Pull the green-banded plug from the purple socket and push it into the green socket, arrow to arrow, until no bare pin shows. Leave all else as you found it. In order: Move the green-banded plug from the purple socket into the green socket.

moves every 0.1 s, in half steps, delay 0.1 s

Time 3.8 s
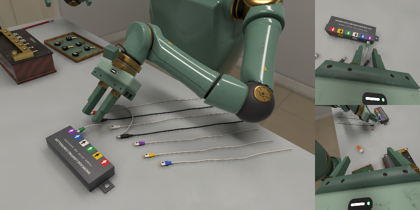C538 R442566445540564435420491441110e419582532 L469602363449566445427500568028e561586366

L485518485500500500494
L483524482
L483524482499500503495
L486518487
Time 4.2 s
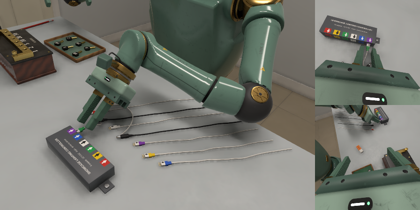C538 R442566445540565435420491441110e419582532 L465607359448565445427500568018e560588367

L491510491
L495504496
hold
hold
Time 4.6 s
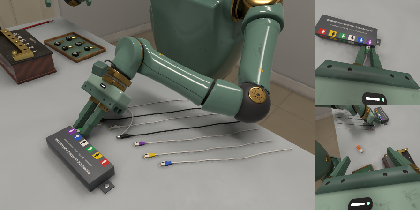C538 R442566445540565435420491441110e419582532 L464609357448565445427499568018e560588367

L503498501500500500482
hold
hold
hold
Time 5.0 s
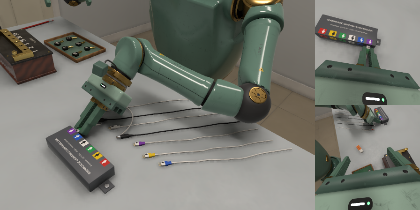C538 R442566445540564435420491441110e419582532 L464609358448565445427499568009e560588367

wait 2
L504498503
L506498506
L512498514
L520498519
L524498510
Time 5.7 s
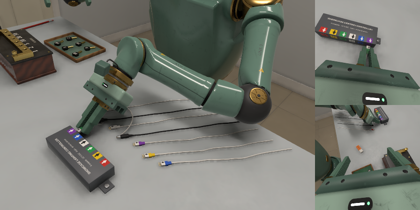C538 R442566445540564435420491441110e419582532 L467608360448565445427500568009e562589367

L521500493
L528500477
L539498467
L542498460
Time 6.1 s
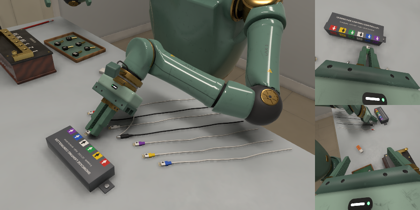C538 R442566445540564435420491441110e419582532 L474608354448565445427500568009e569587365

L540500461
L531500469
L521498479
L509498488
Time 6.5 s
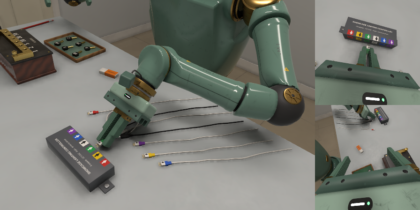C538 R442566445540564435420491441110e419582532 L479608348448565445427499568009e577585363

L500500496
L496498497
L496498497
hold
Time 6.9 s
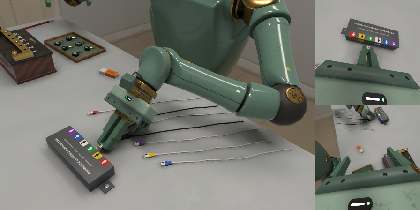C538 R442566445540564435420491441110e419582532 L479609347448565445427500568009e577585363

hold
L500498500
hold
hold
hold
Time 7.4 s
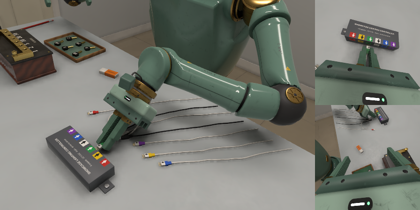C538 R442566445540564435420491441110e419582532 L479609347448565445427500568009e577585363

L499500498
L498500497
L495498496
L494498494
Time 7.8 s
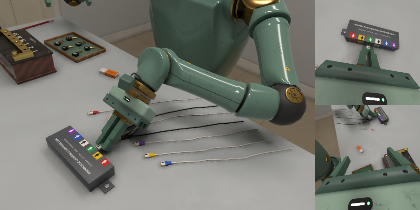C538 R442566445540564435420491441110e419582532 L478609346448565445427500568009e577585363

L493498492
L492498491
L490498487
L490498487
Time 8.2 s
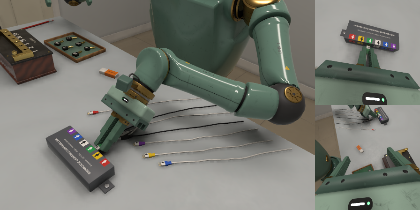C538 R442566445540564435420491441110e419582532 L477609346448566445427499568009e576584363

L490498487
hold
L496498493
L498498497
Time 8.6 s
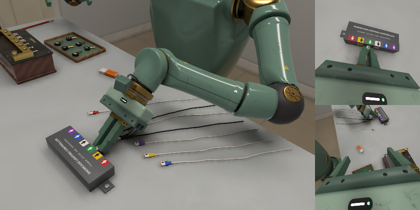C538 R442566445540564435419491441110e419582532 L477609345448566445427500568009e575584363

L499498498
L500498500
hold
hold
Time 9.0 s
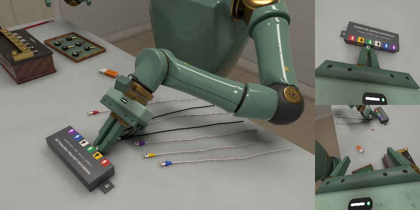C538 R442566445540565435419491441110e419582532 L477609345448565445427500568009e576585363

hold
L500498500500500500510
L500498500500500500507
hold
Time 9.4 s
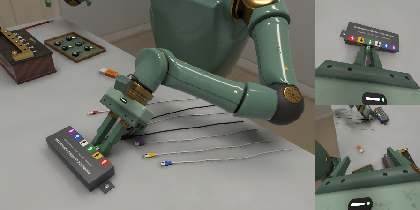C538 R442566445540564435420491441110e419582532 L477609345448566445427500568016e576584363

hold
L505498504
L513496515
L523496521
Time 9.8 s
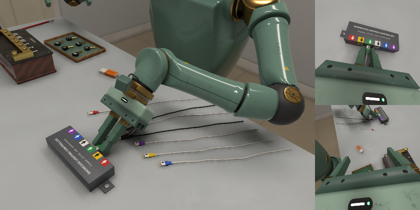C538 R442566445540564435420491441110e419582532 L478608346448566445427500568016e577585363

L531494519
L531496515
L522504511
L510510506500500500540
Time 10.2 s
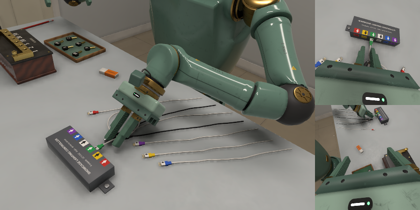C538 R442566445540564435420491441110e419582532 L484608350448565445427499568016e582584363

L504506503500500500540
L503500501500500500540
L500500500500500500540
L500500500500500500533
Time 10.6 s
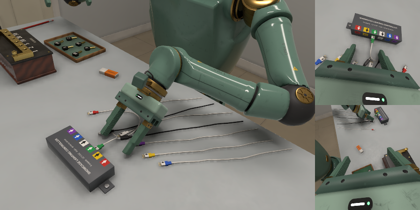C538 R442566445540564435420491441110e419582532 L485609350448565445427499568100e582585363

hold
L501498502
hold
hold
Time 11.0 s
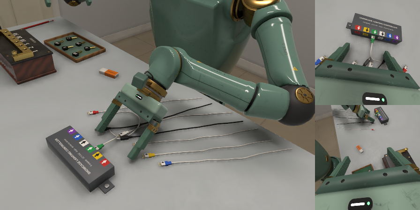C538 R442566445540564435420491441110e419582532 L485609350448565445427499568100e582585363

L505484504
L510466510
L520448523
L529436532
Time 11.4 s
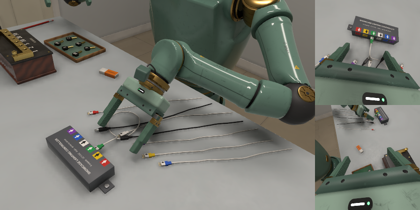C538 R442566445540564435420491441110e419582532 L487602352448565445427499568100e583582362

L533434534
L529440532
L520458523
L511478512
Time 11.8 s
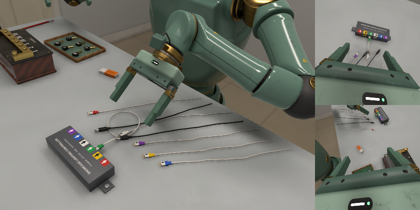C538 R442566445540564435420491441110e419582532 L493590359448565445427499568100e584576360

L506490503
L503496501
L501498502
hold
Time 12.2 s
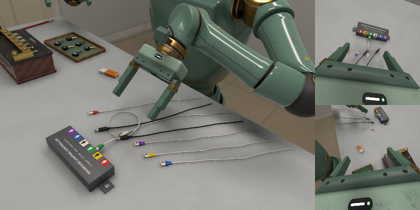C538 R442566445540564435420491441110e419582532 L494589359448565445427499568100e584575360

hold
hold
hold
hold
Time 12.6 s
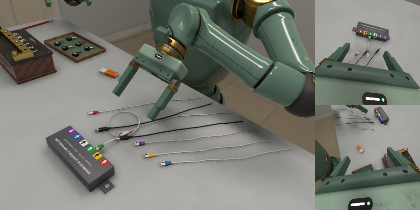C538 R442566445540564435420491441110e419582532 L494589359448565445427499568100e584575360

hold
hold
hold
hold
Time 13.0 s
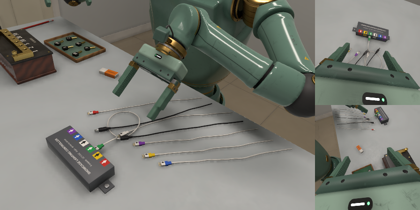C538 R442566445540564435420491441110e419582532 L494589359448565445427499568100e584575360

done
